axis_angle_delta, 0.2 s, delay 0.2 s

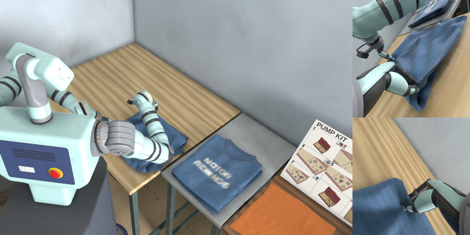R 535 -271 38, 0 0 -100, 91 -42 0, 1, tips 13 29 106, 18 43 106, 5 44 106. L 360 -93 46, 0 0 -100, -51 86 0, 0, tips 13 -30 105, 18 -42 106, 4 -42 106. Base. Camera -644 -475 1174, 72 5 -69, 11 -99 5

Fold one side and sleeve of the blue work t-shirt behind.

right position: 0.4 0.1 0.9; rotation: -0.21 -0.97 0.11 0.1; gripper: 0.0; thumb: 0.2 2.6 -1.1; index: -0.2 -1.7 -0.8; middle: -0.1 -0.8 -0.4
left position: 0.0 0.0 0.0; thumb: 0.2 -2.4 -1.0; index: -0.2 1.6 -0.7; middle: 0.0 0.8 -0.4
base: 0.0 0.0 0.0
